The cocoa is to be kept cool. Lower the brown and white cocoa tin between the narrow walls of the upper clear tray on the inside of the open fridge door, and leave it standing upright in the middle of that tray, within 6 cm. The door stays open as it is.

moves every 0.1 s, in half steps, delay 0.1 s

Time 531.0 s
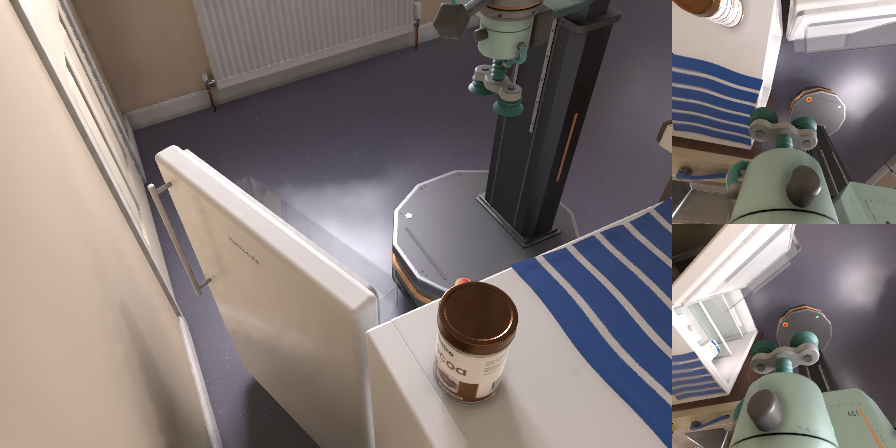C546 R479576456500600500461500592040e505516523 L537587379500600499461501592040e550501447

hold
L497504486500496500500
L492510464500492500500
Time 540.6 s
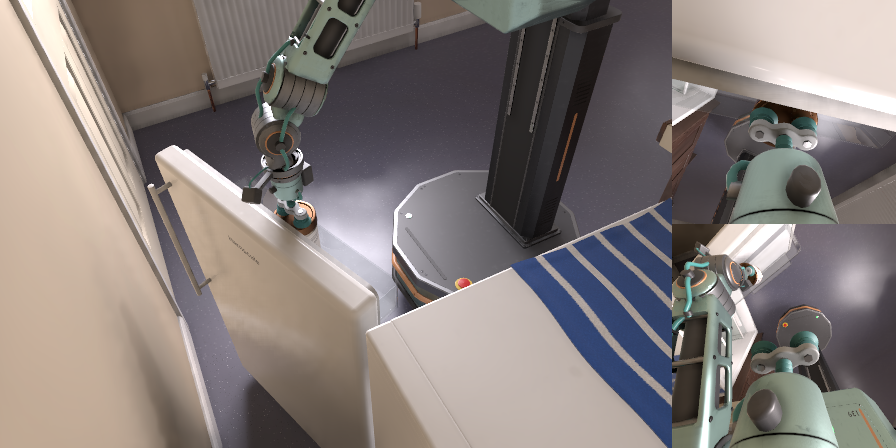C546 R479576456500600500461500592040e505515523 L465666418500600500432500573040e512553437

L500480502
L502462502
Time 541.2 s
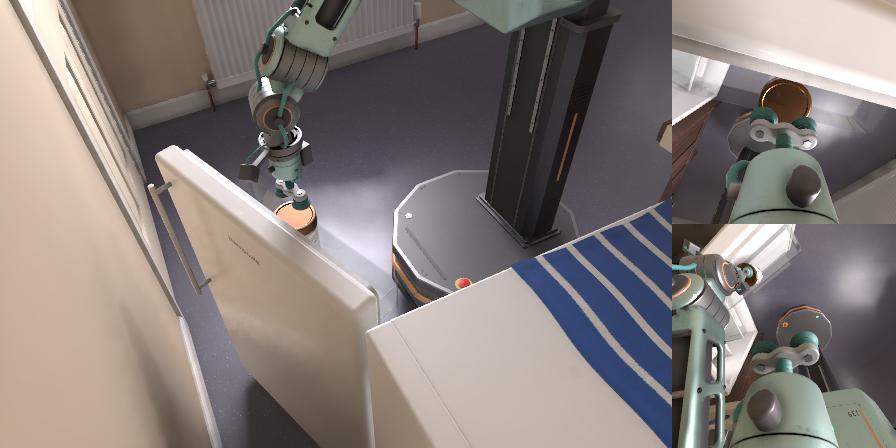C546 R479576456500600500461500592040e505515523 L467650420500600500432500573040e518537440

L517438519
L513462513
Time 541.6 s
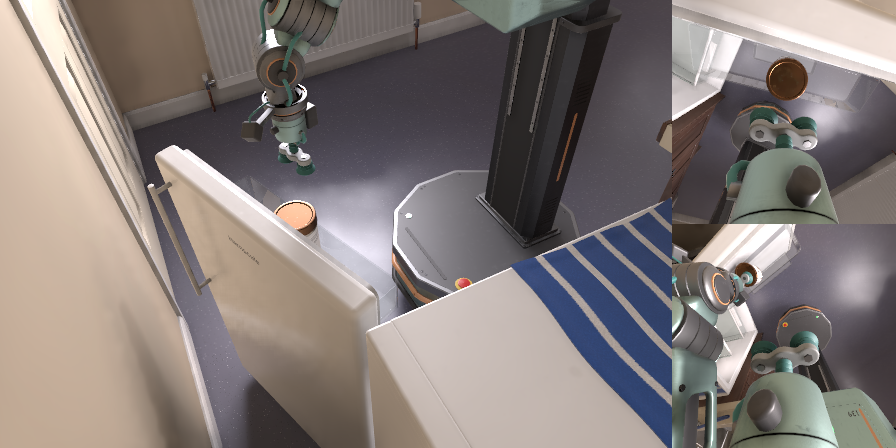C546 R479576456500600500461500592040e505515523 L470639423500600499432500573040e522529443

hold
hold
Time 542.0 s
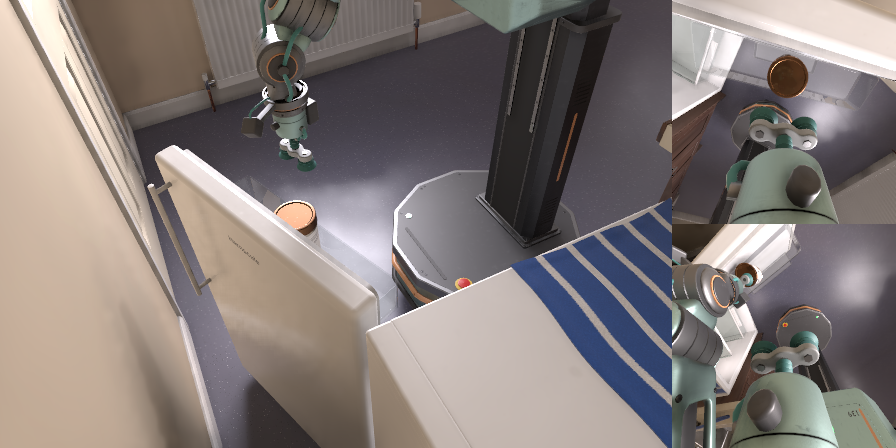C546 R479576456500600500461500592040e505515523 L470638423500600500432500573040e522529443

hold
hold
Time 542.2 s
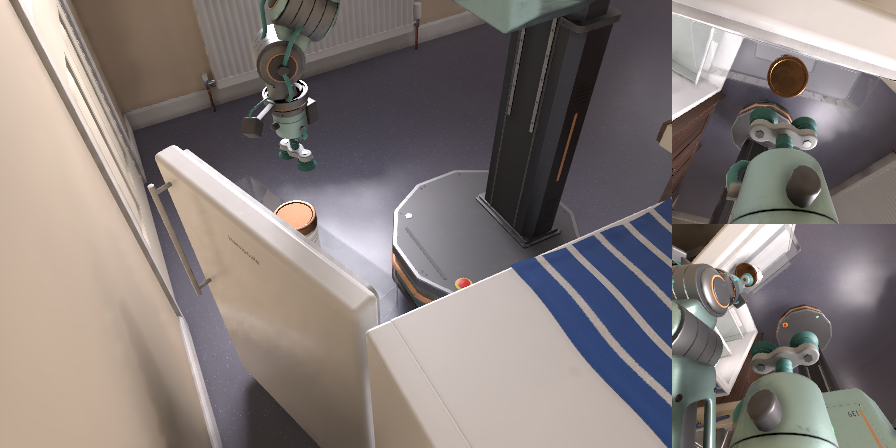C546 R479576456500600500461500592040e505515523 L470638423500600500432500573040e522529443

hold
hold
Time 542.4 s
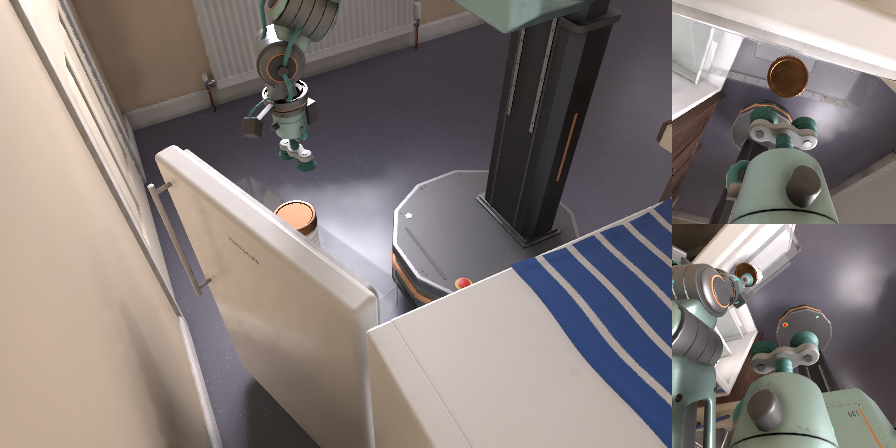C546 R479576456500600500461500592040e505515523 L470638423500600500432500573040e522529443

hold
hold
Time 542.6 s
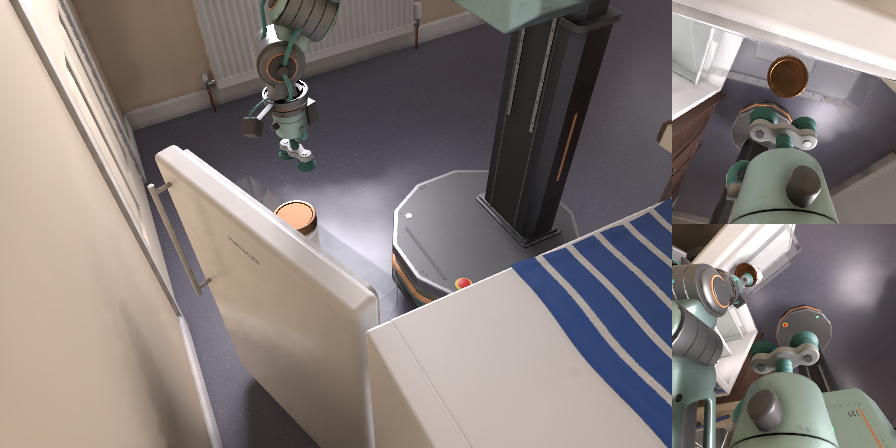C546 R479576456500600500461500592040e505515523 L470638423500600500432500573040e522529443

done
